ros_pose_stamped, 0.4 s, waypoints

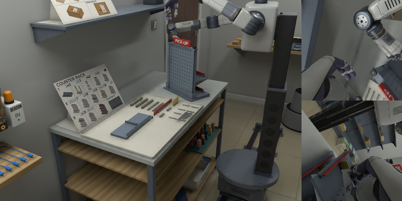R 583 -74 245, 2 53 -85, -96 25 14, 0, tips 13 43 123, 25 56 126, 5 54 125, -10 43 56, -20 38 54. L 607 3 515, -16 46 -87, -80 45 39, 43, tips 15 -18 125, 23 -75 125, 6 -75 125, -10 -40 66, -22 -39 59. Base. Camera -59 1928 791, 37 -84 -40, -92 -39 -2
right_pose: {position: {x: 0.5825, y: -0.0739, z: 0.2454}, orientation: {x: -0.572, y: 0.772, z: 0.216, w: 0.173}}
right_gripper: {position: 0.0000}
right_thumb: {thumb_x: 0.0129, thumb_y: 0.0429, thumb_z: 0.1230}
right_index: {index_x: 0.0246, index_y: 0.0557, index_z: 0.1260}
right_middle: {middle_x: 0.0050, middle_y: 0.0543, middle_z: 0.1248}
right_ring: {ring_x: -0.0100, ring_y: 0.0429, ring_z: 0.0564}
right_little: {little_x: -0.0201, little_y: 0.0376, little_z: 0.0544}
left_pose: {position: {x: 0.6069, y: 0.0027, z: 0.5150}, orientation: {x: -0.460, y: 0.851, z: 0.250, w: 0.042}}
left_gripper: {position: 0.0428}
left_thumb: {thumb_x: 0.0149, thumb_y: -0.0175, thumb_z: 0.1245}
left_index: {index_x: 0.0233, index_y: -0.0753, index_z: 0.1254}
left_middle: {middle_x: 0.0064, middle_y: -0.0753, middle_z: 0.1251}
left_ring: {ring_x: -0.0097, ring_y: -0.0405, ring_z: 0.0659}
left_little: {little_x: -0.0216, little_y: -0.0387, little_z: 0.0592}
base: {forward: 0.0000, left: 0.0000, turn_left: 0.000}

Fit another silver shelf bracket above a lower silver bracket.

right_pose: {position: {x: 0.5839, y: -0.0708, z: 0.2454}, orientation: {x: -0.579, y: 0.766, z: 0.222, w: 0.172}}
right_thumb: {thumb_x: 0.0165, thumb_y: 0.0718, thumb_z: 0.1080}
right_index: {index_x: 0.0222, index_y: 0.0462, index_z: 0.1226}
right_middle: {middle_x: 0.0050, middle_y: 0.0374, middle_z: 0.1148}
right_ring: {ring_x: -0.0104, ring_y: 0.0422, ring_z: 0.0564}
right_little: {little_x: -0.0193, little_y: 0.0376, little_z: 0.0547}
left_pose: {position: {x: 0.6066, y: 0.0030, z: 0.5147}, orientation: {x: -0.460, y: 0.851, z: 0.250, w: 0.042}}
left_gripper: {position: 0.0431}
left_thumb: {thumb_x: 0.0151, thumb_y: -0.0174, thumb_z: 0.1246}
left_index: {index_x: 0.0243, index_y: -0.0753, index_z: 0.1253}
left_ring: {ring_x: -0.0097, ring_y: -0.0405, ring_z: 0.0654}
left_little: {little_x: -0.0214, little_y: -0.0387, little_z: 0.0592}
base: {forward: -0.0001, left: -0.0004, turn_left: 0.001}
